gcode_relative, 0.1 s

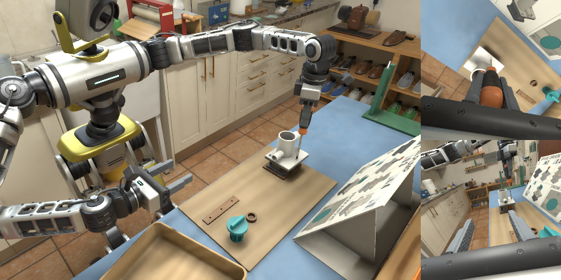R 422 -4 989, 0 100 -6, 100 0 1, 65. L 537 380 1027, 0 0 -100, 43 -90 0, 29. Base. Camera 881 -318 1494, -59 55 -60, 69 73 -1

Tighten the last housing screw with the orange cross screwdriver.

T2 G91 G1 X0.9 Y-0.1 Z1.0 A0.2 B-0.1 C-0.2 S18.9
